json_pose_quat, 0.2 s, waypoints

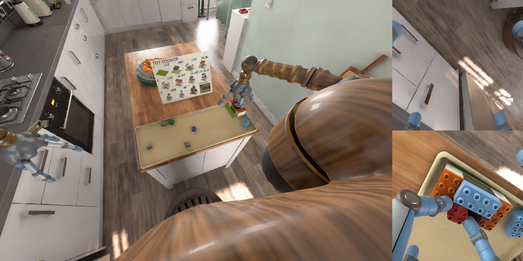R 582 -562 81, 0 0 -100, -95 31 0, 29, tips 0 -24 177, 115 0 177, 0 25 178, -116 0 177. L 579 503 163, 0 0 -100, 0 -100 0, 195, tips 0 110 179, 110 0 179, 0 -110 179, -110 0 179. Camera 98 -29 767, 48 -22 -85, -42 -91 0
{"right": {"position": [0.582, -0.562, 0.081], "rotation": [0.001, 0.588, -0.809, 0.002], "gripper": 0.029, "thumb": [0.000, -0.024, 0.177], "index": [0.115, 0.000, 0.177], "middle": [0.000, 0.025, 0.178], "ring": [-0.116, 0.000, 0.177]}, "left": {"position": [0.579, 0.503, 0.163], "rotation": [0.001, -1.000, 0.000, 0.001], "gripper": 0.195, "thumb": [0.000, 0.110, 0.179], "index": [0.110, 0.000, 0.179], "middle": [0.000, -0.110, 0.179], "ring": [-0.110, 0.000, 0.179]}}

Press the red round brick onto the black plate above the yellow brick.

{"right": {"position": [0.582, -0.562, 0.083], "rotation": [-0.001, 0.589, -0.808, 0.003], "gripper": 0.037, "thumb": [0.000, -0.030, 0.177], "index": [0.121, 0.000, 0.174], "middle": [0.000, 0.031, 0.178], "ring": [-0.121, 0.000, 0.174]}, "left": {"position": [0.580, 0.503, 0.162]}}
